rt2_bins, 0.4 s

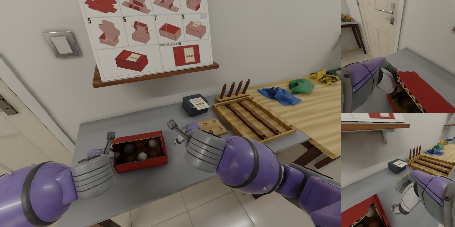R 448 -130 139, 44 38 -82, 60 -80 -5, 43, tips 15 18 124, 24 76 125, 6 76 125, -10 40 66. L 469 113 95, 49 -39 -78, -45 -88 17, 1, tips 15 -37 124, 24 -54 126, 6 -51 125, -10 -43 56. Base. Head -15 42. Camera 164 -21 530, 72 -19 -67, -26 -97 0

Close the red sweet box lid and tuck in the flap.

0 144 141 167 90 119 169 1 128 110 127 128 146 128 128 146 128 128 128 128 128 128 128 128 128 128 255 128 128 128 128 128 128 128 128 128 128 128 128 128 128 128 128 128
